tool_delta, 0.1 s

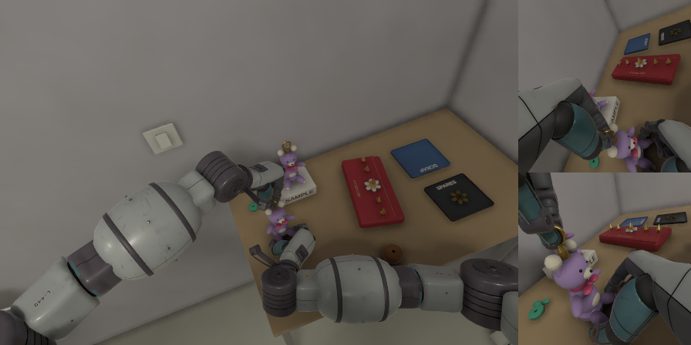R -60 854 452, -36 71 61, 86 -1 52, 38, tips 23 18 153, 22 99 155, 9 55 79. L -79 710 487, -1 100 -1, -55 -1 -83, 0, tips 23 -50 151, 26 -61 153, 9 -54 89. Base. Camera 872, -13 76 63, 99 16 0

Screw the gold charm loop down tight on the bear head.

R500501501500500500485t502522497i502479497m500500500 L501499501501501533500t500495499i501504499m500500496 B500500500
